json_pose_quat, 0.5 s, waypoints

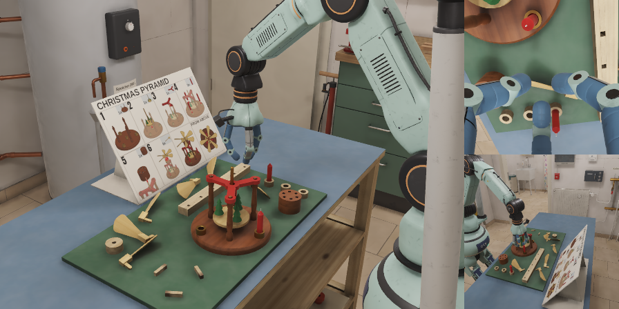R 467 -96 156, -5 6 -100, 74 -67 -7, 23, tips 0 -19 146, 17 10 147, -17 10 147. Base. Camera -161 903 738, 50 -75 -44, -83 -56 2
{"arm": {"position": [0.467, -0.096, 0.156], "rotation": [0.035, -0.915, -0.402, 0.010], "gripper": 0.023, "thumb": [0.000, -0.019, 0.146], "index": [0.017, 0.010, 0.147], "middle": [-0.017, 0.010, 0.147]}, "base": [0.000, 0.000, 0.000]}

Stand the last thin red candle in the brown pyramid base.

{"arm": {"position": [0.465, -0.207, 0.133], "rotation": [0.030, -0.689, -0.723, 0.037], "gripper": 0.022, "middle": [-0.016, 0.009, 0.146]}}
